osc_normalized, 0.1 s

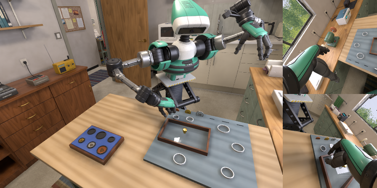R 383 -331 79, 0 18 -98, 1 98 18, 5, tips 15 32 125, 16 61 126, 7 44 74, -10 40 66, -21 40 59. L 493 27 363, 0 0 -100, -100 0 0, 96, tips 15 12 123, 21 -106 124, 4 -106 125, -13 -107 122, -28 -104 102. Base. Camera 905 -671 564, -81 31 -49, 39 92 -8

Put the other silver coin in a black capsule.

[0.021, 0.120, -0.003, -0.028, -0.009, 0.111, 0.88, 0.000, 0.000, 0.000, 0.000, 0.000, 0.000, 0.000, 0.000, 0.000, 0.000, 0.000, 0.000, 0.000, 0.000, 0.000, 0.000, 0.000, 0.000, 0.000, 0.000, 0.000, -1.00, 0.000, 0.000, 0.000, 0.000, 0.000, 0.000, 0.000, 0.000, 0.000, 0.000, 0.000, 0.000, 0.000, 0.000, 0.000, 0.000, 0.000, 0.000]
